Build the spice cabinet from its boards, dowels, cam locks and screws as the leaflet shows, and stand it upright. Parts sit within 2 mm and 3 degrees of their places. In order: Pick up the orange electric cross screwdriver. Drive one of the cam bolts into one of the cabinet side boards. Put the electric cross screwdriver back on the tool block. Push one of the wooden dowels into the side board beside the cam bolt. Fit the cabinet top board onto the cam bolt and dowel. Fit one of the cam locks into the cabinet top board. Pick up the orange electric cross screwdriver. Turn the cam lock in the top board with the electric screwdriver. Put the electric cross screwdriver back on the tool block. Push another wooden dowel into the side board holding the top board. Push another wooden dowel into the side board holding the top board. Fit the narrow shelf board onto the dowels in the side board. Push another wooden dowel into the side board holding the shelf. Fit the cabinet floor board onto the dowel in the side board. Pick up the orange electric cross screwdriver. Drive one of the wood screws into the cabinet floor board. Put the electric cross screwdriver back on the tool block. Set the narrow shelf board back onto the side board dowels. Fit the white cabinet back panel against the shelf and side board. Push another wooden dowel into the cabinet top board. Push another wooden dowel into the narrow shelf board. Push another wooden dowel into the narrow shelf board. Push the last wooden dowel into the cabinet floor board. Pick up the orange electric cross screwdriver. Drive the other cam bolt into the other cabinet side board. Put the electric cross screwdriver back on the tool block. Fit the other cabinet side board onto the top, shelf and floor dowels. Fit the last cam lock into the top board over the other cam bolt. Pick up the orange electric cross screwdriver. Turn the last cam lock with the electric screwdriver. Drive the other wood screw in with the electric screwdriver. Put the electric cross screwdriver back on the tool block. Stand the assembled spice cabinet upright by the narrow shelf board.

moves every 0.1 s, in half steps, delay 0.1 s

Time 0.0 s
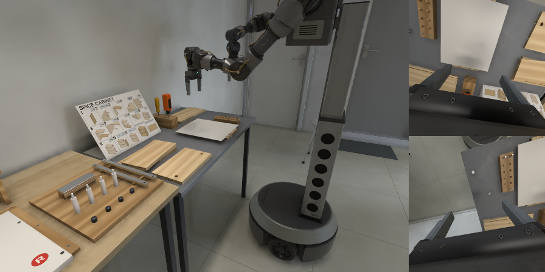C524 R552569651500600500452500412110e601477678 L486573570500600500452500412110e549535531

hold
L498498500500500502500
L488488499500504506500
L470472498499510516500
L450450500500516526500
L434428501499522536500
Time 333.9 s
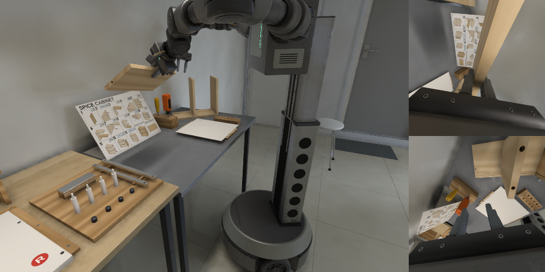C524 R461551640486596476590522537040e531472664 L449532476441557557459418540016e517479381

R534524580523512484500
R568536547523512486500
R593542513523510486500e542512527
R584534496519508489500e536508521
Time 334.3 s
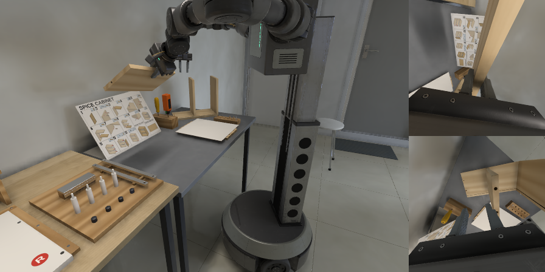C524 R466555657495600491595507530040e529472663 L449532476441557557459418540016e517479381

R544516495e519504511
R512504497e504500502
hold
hold
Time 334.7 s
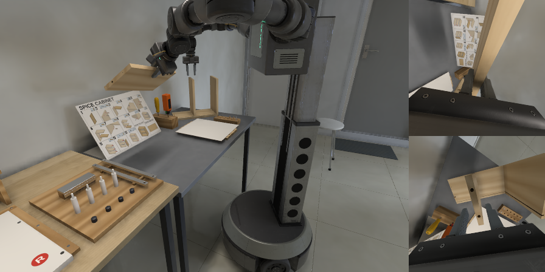C524 R477560657500600500596500527040e534473666 L449532476441557557459418540016e517480381

hold
hold
hold
R502500498 L502496500
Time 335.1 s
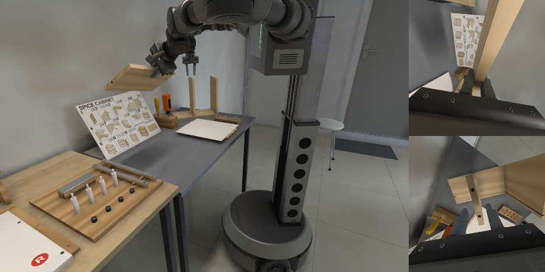C524 R477560657500600500596500527040e534473666 L449532476441557557459418540016e517480381

hold
hold
hold
R502528500500500500488
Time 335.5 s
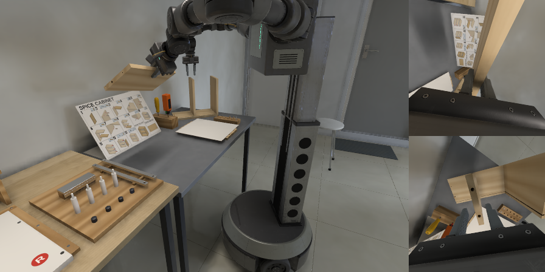C524 R477560656500600500596500527040e534473666 L449532476441557557459418540016e518479381

R502558500
R502576500
R500576500500500502500e490542501
R502574500e496550504
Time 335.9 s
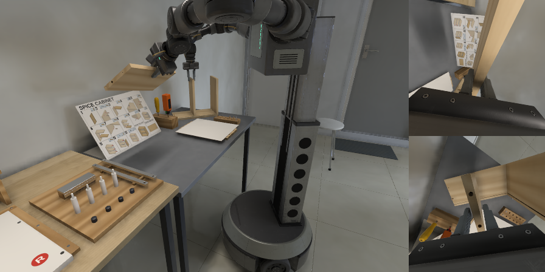C524 R477572656501600500596499527028e532477665 L449531476441557557459418540016e518479381

R504568500e494548500
R502544498
hold
hold
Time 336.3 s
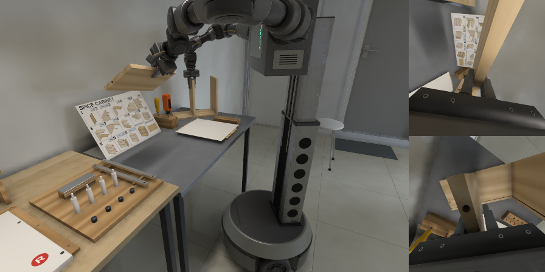C524 R477583656500600500596500527028e531486665 L449531476441557556459418540016e518480381

R502498500500500500472
hold
hold
hold
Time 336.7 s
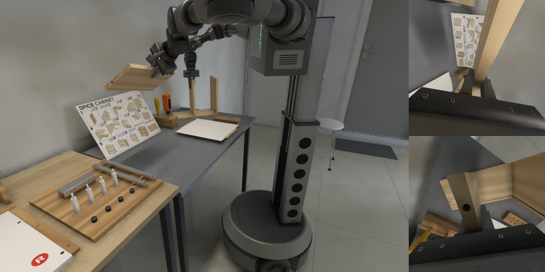C524 R477583656500600500596500527016e531486665 L449531476441557557459418540016e518480381

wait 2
R502496502
R502480502
R502460500
R502444498
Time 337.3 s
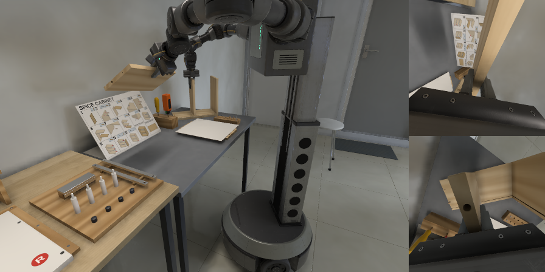C524 R477583656500600500596500527016e531485666 L449532476441557556459418540016e518480381

R504434496
R504450496
R502472496504500498500
hold
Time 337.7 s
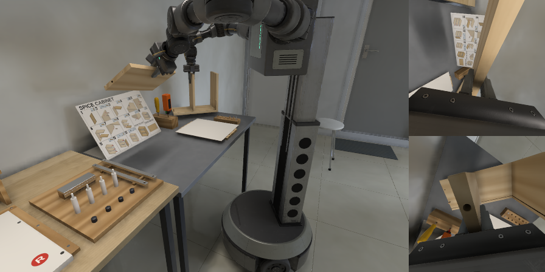C524 R477573656498600499596502527016e534482667 L449531477441557556459418540016e518480381

hold
R504490500501500492500
hold
R504488496504500494500
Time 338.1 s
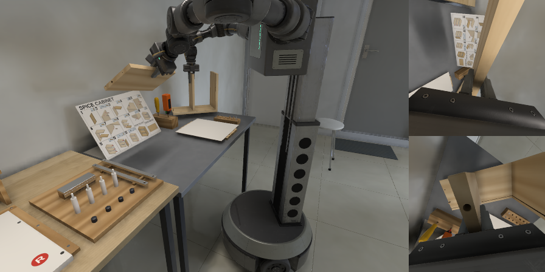C524 R477573656498600499596502527016e534482667 L449531477441557556459418540016e518480381

hold
R504490498502500494500
hold
R504490500504500494500
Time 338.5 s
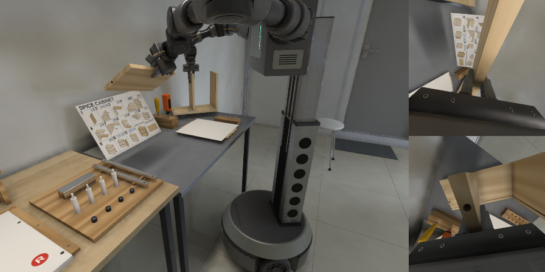C524 R477573656499600500596501527016e533482667 L449532476441557556459418540016e518480381

hold
hold
hold
hold
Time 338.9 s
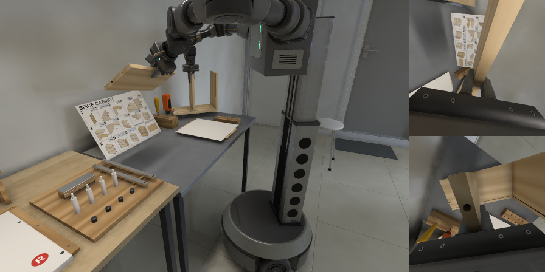C524 R476573656500600500596500527016e533482666 L449532477441557556459418540016e518480381

hold
R523472482502484494500 L510500453500492500500
R541454465502468494500 L515504409500484500500
R553442456502462494500 L521504380500482500500e580508442
